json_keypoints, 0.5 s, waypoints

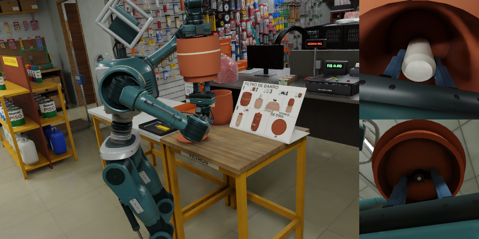R 364 -30 413, 0 1 100, 85 -53 0, 45. L 365 -26 517, 0 -2 -100, 97 23 0, 53. Base. Camera 288 -1309 643, -3 95 -31, 99 -1 -11
{"right": {"points": [363.7, -30.7, 292.8, 336.7, -12.3, 412.7, 391.6, -46.7, 412.9]}, "left": {"points": [364.7, -24.1, 636.6, 400.1, -17.7, 516.4, 329.1, -34.7, 516.7]}, "base": [0.0, 0.0, 0.000]}

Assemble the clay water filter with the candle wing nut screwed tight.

{"right": {"points": [363.3, -30.4, 294.1, 327.0, -8.0, 413.9, 398.0, -52.6, 414.4]}, "left": {"points": [362.5, -24.7, 642.3, 392.6, -18.8, 522.1, 331.2, -33.6, 522.5]}, "base": [-0.1, 0.1, 0.000]}
